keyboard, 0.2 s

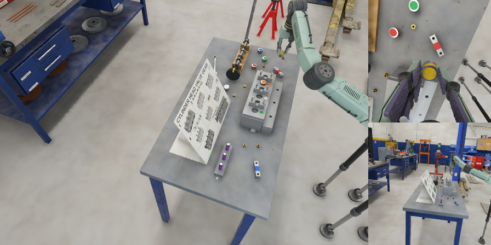R 512 916 1172, 0 100 0, 99 0 -10, 29. Base. Camera 1107, -2 80 60, 100 3 0

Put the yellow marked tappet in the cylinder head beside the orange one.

> a28 r22 s32 e10 x9
